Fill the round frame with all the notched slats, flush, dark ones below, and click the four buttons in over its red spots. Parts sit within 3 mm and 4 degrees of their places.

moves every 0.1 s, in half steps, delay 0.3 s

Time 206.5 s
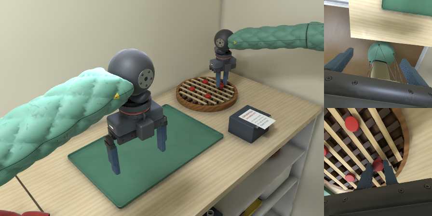C533 R562680570500600500592500540025e657597489 L483622383500600500581500559110e404585287

R501506496
R501504496
R500502498
hold
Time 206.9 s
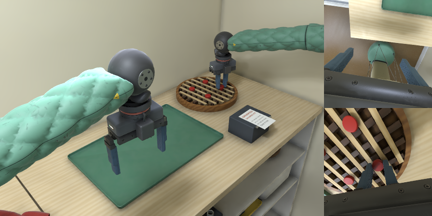C533 R562682570500600500592500540025e656598489 L483622383500600500581500559110e404585287

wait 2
R499500496
R499504496
R501508496
R499506496
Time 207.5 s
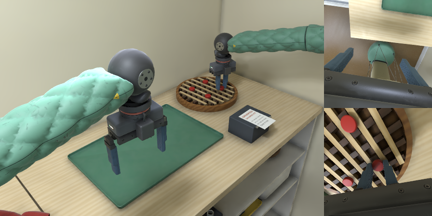C533 R562683571500600500592500540025e656599489 L483622383500600500581500559110e404585287

hold
hold
R499500496
R499494496
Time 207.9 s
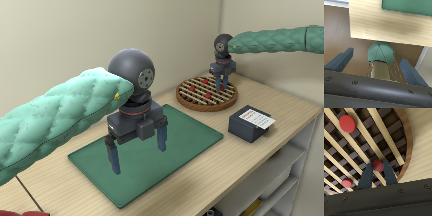C533 R562684571500600501592500540025e656599489 L484622383500600500581500559110e404585287

hold
hold
hold
R497490495500500502511
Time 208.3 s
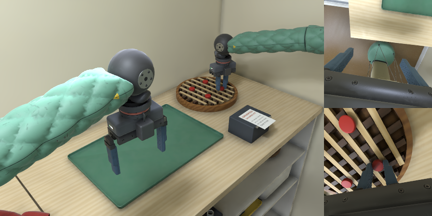C533 R562684571500600500592499540025e656599489 L483622383500600500581500559110e404586287

hold
hold
hold
R501496496
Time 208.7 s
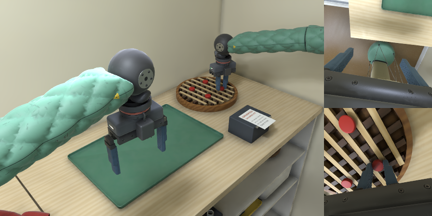C533 R562684571500600500592500540025e656599489 L483622383500600500581500559110e404586287

hold
R502492498
R500480498
R494458497500500500540e475486502
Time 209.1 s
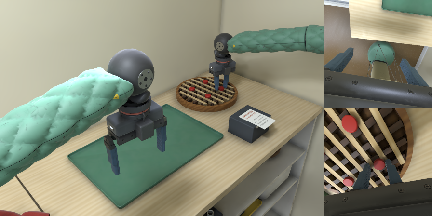C533 R562684570500600500592500540036e656599489 L483622383500600500581500559110e404585287

R485434495500500500540
R472410498500500500540
R460394498500500500540
R452386498500500500519
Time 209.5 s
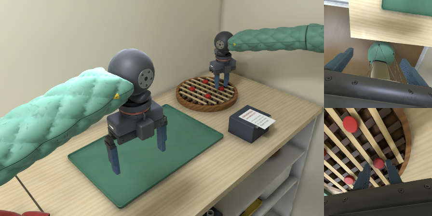C533 R562681571500600500592500540036e657597489 L483622383500600500581500559110e404585287

R450388498
R454396497e431464499
R464414498
R474434498
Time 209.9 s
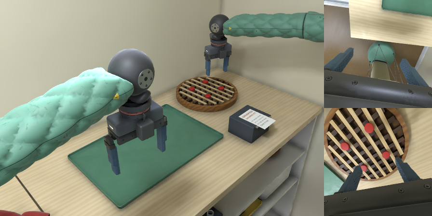C533 R553658571499600500592501540080e649588488 L483622383500600500581500559110e404585287

R482456497
R490476496
hold
R500496498
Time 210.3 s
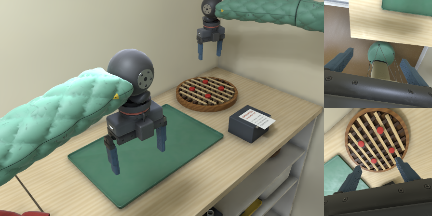C533 R546643571499600500592501540080e644582487 L483622383500600500581500559110e404585287

hold
hold
hold
hold
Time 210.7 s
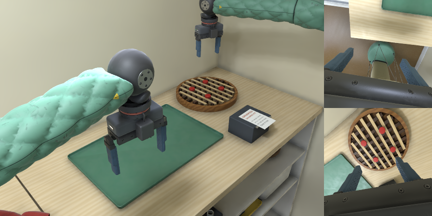C533 R545641571500600500592501540080e642581487 L483622383500600500581500559110e404585287

hold
hold
hold
hold
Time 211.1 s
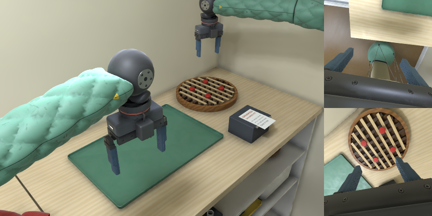C533 R545641571500600500592501540080e642581487 L483622383500600500581500559110e404585287

hold
hold
hold
hold
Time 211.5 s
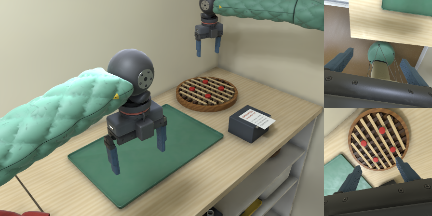C533 R545641571500600500592501540080e642581487 L483622383500600500581500559110e404585287

done
